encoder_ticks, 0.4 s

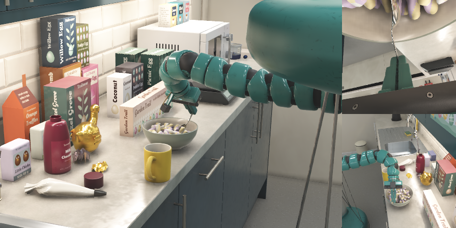R joints -12 29 -14 4 -46 -34 -93, 805 16 111, 39 -57 -73, 83 55 1, 2. Torso joints 688. Camera -813 868 642, 87 -41 -29, -42 -91 2
1909,2376,1886,2091,1521,1658,991,2,688

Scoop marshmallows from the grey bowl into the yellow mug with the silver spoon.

1926,2380,1911,2108,1676,1648,933,0,688
